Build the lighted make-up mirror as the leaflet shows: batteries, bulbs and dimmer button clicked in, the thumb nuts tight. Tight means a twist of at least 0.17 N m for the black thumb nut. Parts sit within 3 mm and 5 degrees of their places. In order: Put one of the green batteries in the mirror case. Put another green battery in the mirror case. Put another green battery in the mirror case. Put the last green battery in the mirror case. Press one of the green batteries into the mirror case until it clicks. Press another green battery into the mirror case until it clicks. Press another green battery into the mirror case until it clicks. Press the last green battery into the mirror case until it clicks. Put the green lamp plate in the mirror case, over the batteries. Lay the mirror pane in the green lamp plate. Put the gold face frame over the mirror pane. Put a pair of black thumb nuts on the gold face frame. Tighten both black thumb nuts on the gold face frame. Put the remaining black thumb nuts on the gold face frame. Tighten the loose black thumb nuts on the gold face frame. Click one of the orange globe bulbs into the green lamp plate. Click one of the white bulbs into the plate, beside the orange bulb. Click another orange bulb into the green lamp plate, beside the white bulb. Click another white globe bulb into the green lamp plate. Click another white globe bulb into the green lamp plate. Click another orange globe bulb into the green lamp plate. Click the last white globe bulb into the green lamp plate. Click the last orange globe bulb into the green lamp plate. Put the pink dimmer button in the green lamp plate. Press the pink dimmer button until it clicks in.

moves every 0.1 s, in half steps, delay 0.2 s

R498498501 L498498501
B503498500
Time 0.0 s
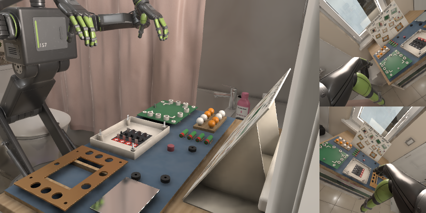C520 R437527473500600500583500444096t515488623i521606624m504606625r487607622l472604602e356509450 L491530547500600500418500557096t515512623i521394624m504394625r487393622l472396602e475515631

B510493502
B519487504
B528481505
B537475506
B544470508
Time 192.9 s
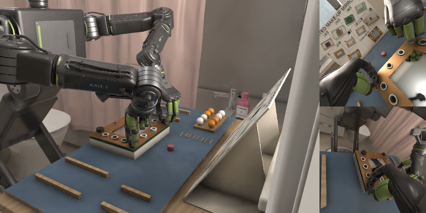C520 R484590422499600500483500598017t514531624i524563625m506562625r491540559l479540554e420529390 L506590463500600500436500577017t515469623i524437625m506437624r490460559l479461554e503511552

R496496501500544500500t503512497m500494498r499501499 L496498499498546499500e495466488
R496496501500542500500t503510497i499495498m500495498r499501499l500501499 L496498499500542500500t502486496i499509497m500506498r500499499l500499499
R495496503501542498500t503509498i499495499m500496499 L496496499500542500500t501489497i499507498m500504498e504522507
R495496503499546498500t503508498i499496499r500501499 L496496499500546500500t501493498i500505499m500502499r499499499l500499499e512570526
R497496503498550499500t503507498r500502499 L498498501500552500500r499499499l500499500
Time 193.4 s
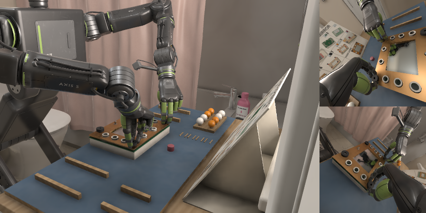C520 R484590422499600500536500593017t514531624i524563625m506562625r490541557l479541552e407526382 L506590463500600500485500599016t515469624i523437625m506438625r490459557l479460551e501502553

R498498501499556502500i499496499m500496498e481458493 L497498503500558500500t501491498r500498499
R498498501500558500500t503505499i499497499m501497499r500500501l500500501 L498498501500558500500t500493499i499504499m500501500r500499500
R496498501498554499500t503506498 L498498501498556499500
R495498503498550499500t502508498i499496499m500496499 L496498501498554499500t500494498
R497498503498548499500t502509498i499495499 L498498501500550500500t500496499i500504499r500500501l501500501
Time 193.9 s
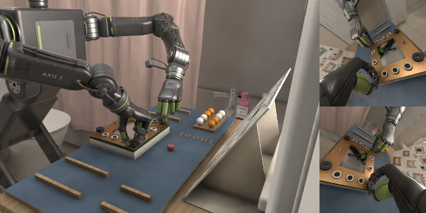C520 R484590422500600500579500561018t515530624i523564625m506562625r490543557l478542551e400515379 L506590463500600500537500593018t515470624i524437626m506437625r490457556l478458551e504521555

R497498503500550500500t502511497i499494498m499494497r500501499e505478505 L498498501500550500500t501497499i500503499m500501499r500501502l501501502
R495498503500554500500t503512497l500500499 L498496501501554498500r500501503
R497498503498558499500t503511497m500495498 L498498501501558498500l500501502
R497496503498562499500 L498498501501562498500t500494499i499504499e498510433
R499496504498568499500t503512497i499493499m500494498 L498498501501568498500t500491497i499505498m500502499r500500499l500500499
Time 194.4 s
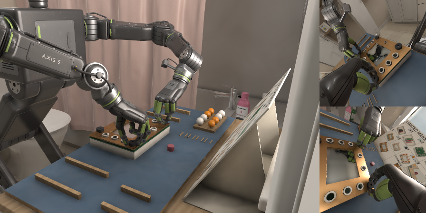C520 R484590422500600501597500523017t515531624i523564625m506562625r490543557l478542552e401510380 L506590463500600499573501568018t515470624i524437626m506437625r490458558l479459553e504526547

R499496504498584501500i499493498 L498496501502584499500t500490497m500503499r500499498l500499498e485500405
R499496504498600501500t503511497 L498498501502600501500t500489497i499506498
R499496502498608499500t502509497i500494498m500495498e580514547 L498498499500606500500t501487496i499507498m500505498r500499498
R498496501498604499500t502506498i500496499m500496498 L498498501501602498500t501484496i499509498m500506498
R497496503498588501500m500497499l501500500 L498496501501590498500t501484495l500500499
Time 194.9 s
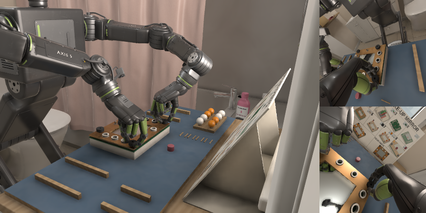C520 R484590422500600501588501453017t515531624i523564625m506562625r490543556l478542551e409515383 L506590462500600500600500502017t515470624i524437625m506438624r490458558l478459552e501528526

R499496504498572501500i499496499e552512543 L498496501502572499500e474490445
R499496502498550501500t503510497i499494498m500495498 L498498501501550498500t500487496m500504498
R498496501498530501500t503511497m500494498 L499498502501532498500t500490497i499507498m500503499
R498496501498514499500t503512497i499494498 Lt499494499i499505499m500501500
L499498502501504498500t499496499i499504499m500501500
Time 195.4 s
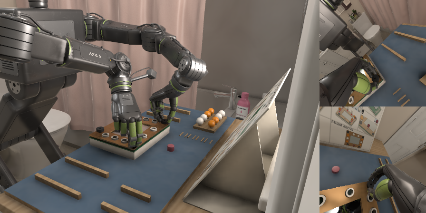C520 R484590422500600501531500405017t515531624i524563625m506562625r490543556l478542551e425519395 L506590462499600499573500432016t516469624i524437626m506438624r490457556l478459551e494527509

Lt499497499i499504499m500501500r500500501l501500501
Rt503511497 Li499504499m500501500r500501502l501501502
Rt503509498m500495498 Lr500501503l501501503
Rt503508498i499495499
Rm500496498 Lt500495499m500501499
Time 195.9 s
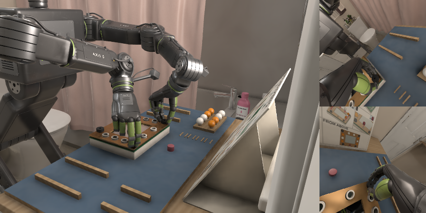C520 R484590422501600500527500404017t515531624i524563625m506562625r490543556l478542551e425519395 L506590462500600500570500429018t515470624i524436626m506437625r490458558l478459552e494526509

R499494502t503507498i499496499 Lt500494499i499505499m500502499
Rt503506499m500497499 Li499505498r500500499l500500499
Rr500500501l500500501 Li499506498r500500498l500499499
Rt503505499i499497499r500499501 Ll500499498
Rt503505499r500499501 Li500505498r500499499
R498496501500494500500t501502500i500499500m500499500 L498498501500492500500t500498499i500502499m500501499r500499500l500501500
R496496499500482500500t500499500i501500500m500501500r500501499l500500499 L498496501500480500500t500501500i500499500m500499500r500500501l500501501
R496492499500454500500t500497500i500502500m500503500 L498494501500448500500t500503500i499497500m500497500
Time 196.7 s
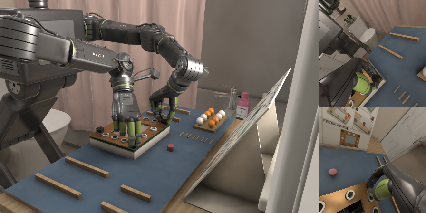C520 R484590422501600500527500404018t515530624i524564625m507563626r490542557l478542552e425519395 L506590462500600500570500429018t515469624i524436626m506437625r490458558l478459552e494527509

R498490499500424500500t500496500i500504500m500505500e449478459 L499490502498414499500t500504500i499495500m500495500e524504554
R498492499500406500500t500496500i500504500e434478453 L499492504498394499500t500504500e534502580
R498496499500402500500i500502500m500504500r500499502l501499502e430486454 L499494504500388500500r500501502l501500502e533500598
R500498500502402501500r500498504l500499503 L499496504499388502500r500502503l500500503
R500498500502400501500r500497505l501497504 L499498504498388501500i501500500r500502504l500500503e522494616
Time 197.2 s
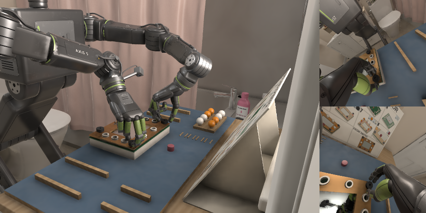C520 R483588422500600500572500430026t515526625i524568625m507567626r490543556l478542551e415515387 L506589462501600500598499480027t515474624i523431625m506432625r490458559l478460553e499527520

R500498500501410498500r500499506l501499505e455480481 L497498503498400501500r500502503l500500503
R500498500501428498500m500499500r500499504 L497496503498418501500r500500502
R498498499502438501500r499501503l500500503e493470502 L498498501498428499500r500500502l500500502
R498500499502442501500r500500502 L498500501498434499500
R502498501501446498500r500500502l500500502 L498498501498440499500r500500502l501501502
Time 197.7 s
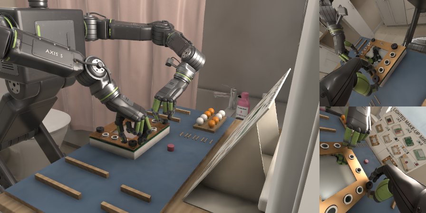C520 R484588422500600500600500506029t515525625i524568625m507569626r490540564l479539557e401510380 L506589463500600500574500567029t515475624i524431625m506432625r490461563l478460557e504525546

R502498501500450500500e496536493 L498498501500444500500e498464529
R500498500500450500500e490568485 L498498501500444500500e495450517
R496500499500450500500e494574490 L498496501500446500500
R496498501501454498500e499566496 L496496501499450502500e493442494
R497496503501456498500e506560502 L498498501499454502500e496464491
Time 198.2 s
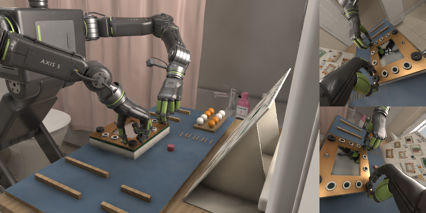C520 R484588422500600500585500553029t515525625i524568625m507568626r490540566l479539560e400514379 L506589463500600500526500597029t515475624i524431625m506432625r490460566l479461560e503517556

R500496500501458498500e513550506 L498494499498454499500e494452484
R499502502500460500500 L495502503499454502500e495470486
R499500502500456500500 L496500501500450500500e502512501
R500502500500446500500 L498504501502438501500e509546507
R499504502500448500500e539526523 L502502501498440499500
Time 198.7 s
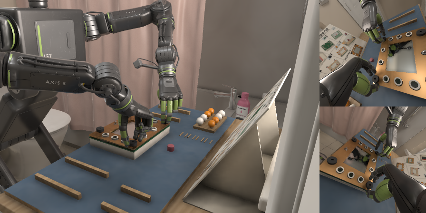C520 R484588422500600500557499582029t515525625i524568625m507568626r490540566l479539560e402528379 L506589463500600500483500598029t515475624i524431625m506432625r490460566l479461560e502505555

R499506502500460500500 L502504501498454499500
R498508501500476500500 L500506500500472500500
hold
hold
hold
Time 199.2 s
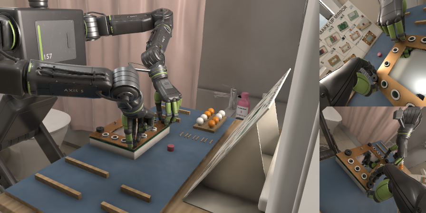C520 R485590422500600501521499598029t515525625i524568625m507568626r490540566l479539560e410533384 L506591463500600500441500581029t515475624i524431625m506432625r490460566l479461560e503513554

Rt500506500i500495500m500494500 Lt500496500i500505500m500504500
hold
R500498500498502499500t500506500i500495500m500494500 Lt500496500i500505500m500504500
Rt500504499m499498499 L498498501500502500500t500496500i500505500m500504500
Rt501515495i498492497m499493496r500500498l500500498
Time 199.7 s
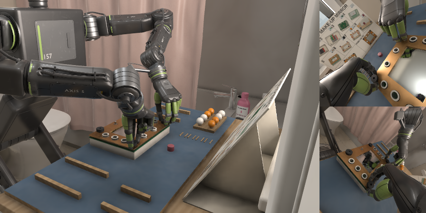C520 R485590422500600501521499598020t515529625i524565626m507564626r490540566l479539560e410533384 L506591463500600500441500581022t515472624i524435626m506435625r490460566l479461560e503513554

R498498501500504500500t502525490i497487495m499489494r500500497l501500497 L498498501500504500500t501490497i499506498m500504498r500499499l500500499
R498498501500512500500t502525490i497486495 L498498501500512500500t502479492i498511495m499510495r500500497l500500497
R498496501500520500500t503527489i498485495m500489495r500500497l501501497 L498498501500520500500t503471487i497514494m499513493
R499496502500530500500t504527488i498484494m500488495r500500497 L498496501500532500500t503472488i497514495m499513494r500500497l501500497e497482503
R499496502500540500500t504525490i497486495m500489496l500500498 L498496501498540499500t503472488i497515495m500514494r500500497l501499498e495466496
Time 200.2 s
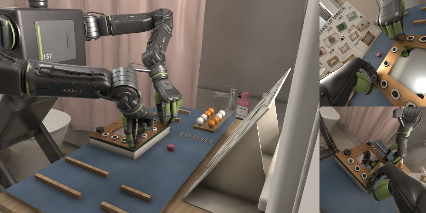C520 R484590422500600500530500595015t514533624i524564625m506561624r490540563l479540556e408533383 L506591463500600500449500586015t515468623i524438625m506437624r491460563l479461557e503513555

R498496501501544498500t504518494i497490497m499493498r500500497l500500498e471484484 L498496499498544499500l501499498
R498496501501546498500t505517494i498491497l500500498 L500496500500546500500i498516494r499500497l500500498e496474491
R498496501500546500500t506518494m499492497r500501497l500501498e478470488 L500496500501546498500l500500498e500502500
R499496502500546500500t507519493i498490497m500492496l500501498 L500496500501546498500t502473489i497515495m500513495r500499497l500500498e505538512
R499496502500548500500 L498496499500546500500e507564519
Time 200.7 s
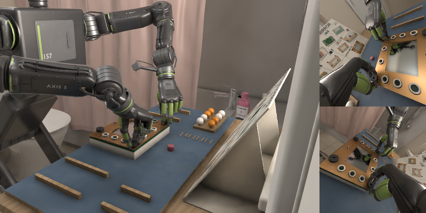C520 R484590422500600500565500576015t512532624i524563625m506562625r490541559l479540553e400528379 L506591463500600500487500599014t516468624i525438625m506438624r490460559l479460554e502507555

R498496501500546500500t508520493i497490497m500491496r499501498l500501499 L498496501498544499500t500475490i497513496m499511496r500499498l500499498
R498496501500536500500t508522492i498489496l500501499 L498496501498536499500t499477491i498512496m499509496r499499499
R498496501500524500500t508523491i498488496m499490496r499501499 L498496501500526500500t498480492i499512496m500508496
R498496501500512500500t509523491r500502499 Lt498481493i499511496r500498499l500499499
Lt497482494m501507497
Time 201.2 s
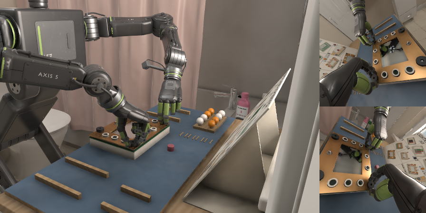C520 R484590422500600500586499551015t512532624i524563625m506562625r490542556l478542551e397523377 L506591463500600500519500598015t517468624i523437625m505438625r490459557l478459552e503518558

Lm500508497
Lt497480493
hold
Rt510521492m500491496 Lt498479492m500509496
Lt498478492
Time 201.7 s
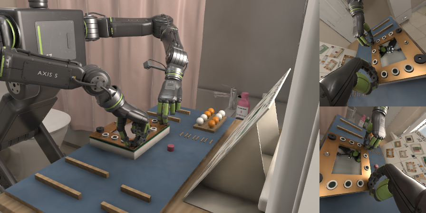C520 R484590422500600500587499549015t512533623i524563625m506562625r490543556l478542551e397522377 L506591463500600500522500597015t516468624i524438625m506438625r490457556l478458551e503519557

Li498511496
Lt498477491m500510496
hold
Rt511521492i497489496
Rt510518494i498490497m499492497 Lt498481493i498510497m500508496
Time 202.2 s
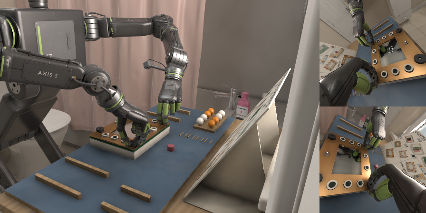C520 R484590422500600500587499549015t512532623i524563625m506562625r490543556l478542551e397522377 L506591463500600500522500597015t516468624i524438625m506438625r490457556l478458551e503519558

R499496502500492500500t504508498i499496499m500497499 L498494501500492500500t499492498i499504499m500504499
R499496502500480500500t499499500i501500500m500501500 L498494501500480500500t500501500i500499500m500499500
R500498500500466500500t499498500i500503500m500503500 L498496501500466500500t500503500i500497500m500497500
R500498500498456499500t500496500i500504500m500505500 L497496503500456500500t500504500i500496500m500496500
R500498500500450500500t501495500i499505500m500506500r500498504l500499503 L497498503500450500500t500505500i499495500m500495500r500500503l500501503e497472495
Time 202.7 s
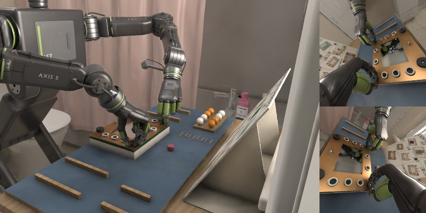C520 R484590422500600500579500561019t512530624i525565625m506563625r490543556l478542551e398524378 L506591463500600500508500600019t515470624i525436625m506436625r490457556l478458551e503515558

R499498502500444500500t502495500 L496500501500446500500i499496500m500497500r500501504e501510504
R499498502500442500500t502497500i500501500r500498507l501498506 L498500501500442500500i499498500r500502507l501502506e503538505
R499498502500442500500r500500504l500499503 L501498502500440500500m501500500l500501503
R499498502500442500500r500500504l500500503e545510525 L499498502500440500500r499499503l500500503
R500496500501458498500r500500502l500500502 L499496498498456499500r500500502l500500502
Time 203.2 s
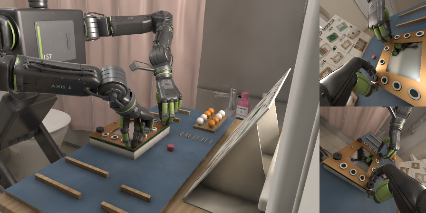C520 R485590422500600500540500592029t514525624i524569625m506569625r490541562l478540556e406531381 L506591463500600500459500591029t515475624i524431625m506432625r490459563l478460556e503517559

R498498499501482498500r500500502 Lr500500502
R498500501500496500500 L498500501500496500500r500501502
R498498501r500499501l501500501 L498498501l501500501
Ri499499500r500499502l501499502 L498498501i500501500m500501500l501501501
Rt501504500i499495500m500496500r500499501 Lt500496500i500505500m500505500
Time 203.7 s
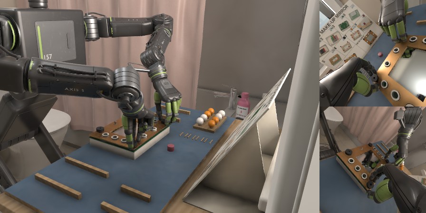C520 R485590422500600501521499598029t514525624i524569625m506569625r490541565l478540558e410531384 L506591463500600499441500581029t515475624i523431625m507432625r490459565l478460558e503519557

hold
Ri500495500m500496500 Lt500496500i500505500m500505500
R498498499498502499500t500503500i500496500m500496500 L498498501500502500500t500497500i500500499m499500500
Ri501500500m500496501 Lt500497501m500499500
R498498501500502500500t500503500m500497500 L497498503500502500500t500501500i500502499m500501499
R498498501500508500500t500504499i499495499m500498499l500500499 L498498501500508500500t501489496i499509498m500508497r500500499l500500499
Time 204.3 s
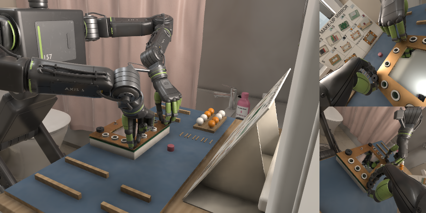C520 R485590422500600500522500597020t515529624i524564626m506563625r490540566l479539560e410531384 L506591463500600500442500582021t515470624i524434625m506435626r490460566l479461559e503519557

R498498501500516500500t501515496i498489497m500494497r500500497l500500498 L498498499500516500500t502478491i498514496m499514494r500500497l500500498
R498498499500530500500t502522492i498487496m500491495l501500497 L498498501500530500500t503471488i498517495m499516493l501500497e498482506
R498498499500544500500t503521493r500500497 L498498501500544500500r500500497
R498498499500552500500t505521493i498488496m499490496r500500497l501501497 L498496501500552500500m500514494r500500497l501499497
R498498501500554500500t507524491i497486495m499488495r500500497e467474483 L496496501500554500500t500473488
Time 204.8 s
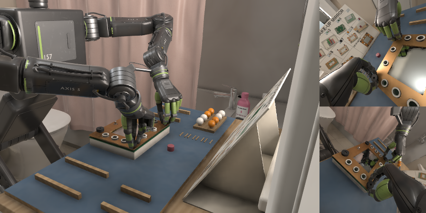C520 R485590422500600500535500594016t513531624i524562625m506561624r490540564l479539558e407530382 L506591463500600500453500588015t517467623i524437625m505438624r490460563l479461557e503517558

R496498501498556499500t509528489i497485495m499486494r500500497l500500498 L496498499500556500500r500500497l500500498
R496496501498556499500m500488495r500500497l500500498 L496496499500556500500t498475489m500512494l500500498e502524499
R498496501500552500500t511525490m500489495l500500498 L496496499500552500500t497477490m500512495r500499497l500500498e504550501
R498498501500540500500t512522492i497487496m500490496r500501497l500501498 L496496501500542500500t496478491i497514495m500511496l500499498
R498496501500528500500t513518494i497490496m499493497l500501498e498480499 L495496503498530499500t495478491m501509496r500499498
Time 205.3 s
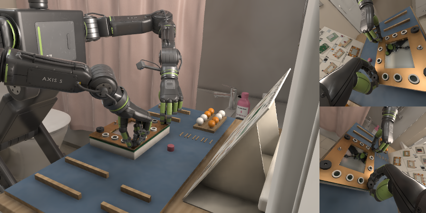C520 R484590422500600500575500566013t509533623i525561625m506560624r490540560l479540554e399523378 L507591463500600500500500600014t519467623i525437625m505439624r490460560l479461554e503516559

R498496501500516500500t514513496i497492497m499495498 Lt494479492i497513496r500499498l500499499
R498498501t513509498i497494498m500496499r499501499l500501499 L496498501500506500500t494480492l500499499
Rt511507498i497494498m500498499 Lt493481492i498512496m500509496r499499499
Rm500497499r499502499l500501499 Lr499498499l500499500
Rt506510497m500495498 L498498501501498498500t495486495i499508497m500506497r500499500
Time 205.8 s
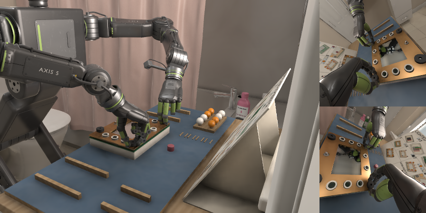C520 R484590422500600500588500548015t512531624i525561625m506561625r490541557l478541551e398519378 L506591463499600499522501597015t520468624i523437625m506438625r490458556l478459551e503522559

Rt505516495i497491497m500492497 L497496503501488498500t498496499i500502499m500502499r501500500
Rt506525491i497486495m500488495l500500501 L497496503502476501500t500501500i500499500m500499500r501501500l500501500
Rt506527490i497485495 L498498501502460501500t500503500i500497500m500497500r500501500
L497498503500448500500t500505500i500495500m500495500e498474499
Rt505525490l501500500e502498501 L495498503500442500500t498506500i500495500m500495500r500502503l501501504e498504506
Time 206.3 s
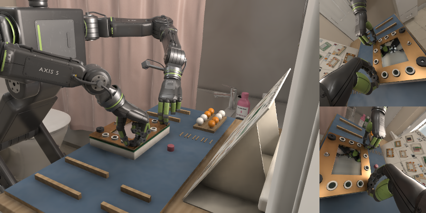C520 R484590422500600500588500548014t516532624i524561625m506561625r490543556l478542551e398519378 L506591463500600500509500600018t519469624i523435625m506436625r491458556l478459551e503518559

Rt505522492i497487495m500490496 L495500503500438500500t497504501i500498500m500496500r500501506l501501503e500536506
R500498500500500500500t504516495i497490496m500493497 L500498500500436500500t497502501r500501505l501501506
Rt504513496i497491497m500494498 L502498501500438500500m501500500
Rt504511497i497493498m500496498 L501496498498452499500t499500500m500501500r500500502l500501504
Rt504510497 L498498499498476499500t499500500m500501500r500500502l500500502
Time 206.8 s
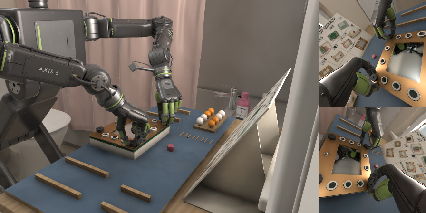C520 R484590422500600500588500548014t516532624i525561625m506561625r489543556l478542551e398519378 L506591464500600500461500592030t517475624i523431625m506430625r491460561l479460555e503522560

Ri498493498 Ll500500502
Rt504512496i498492497m500494498 Lr500500502
Rt504515495i498490496m500493497 Lr500500502
Rt504518494i497489496m500492497
Rt504521493i497488496m500490496
Rt504523492i497487496 L498498499
